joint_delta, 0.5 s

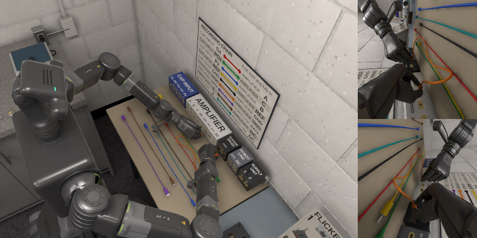R joints 67 39 -101 90 22 -9 -3, 547 -87 46, 71 5 -71, 0 100 7, 1, tips 13 35 124, 16 56 126, 7 45 63, -10 43 56, -22 42 51. L joints 70 34 -105 88 10 -13 12, 548 47 46, 70 -4 -71, 0 100 -6, 0, tips 13 -35 124, 16 -56 125, 7 -45 63, -10 -43 56, -22 -42 51. Torso joints 353. Base. Camera 80 -592 1209, 30 52 -80, 87 -49 0

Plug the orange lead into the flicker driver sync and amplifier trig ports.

R500498500498500499500499t502509498i501492497m500500500r500500500l501500500 L499500501500500500500499t502491498i501508498m500500499r500500500l500500501 B500500500
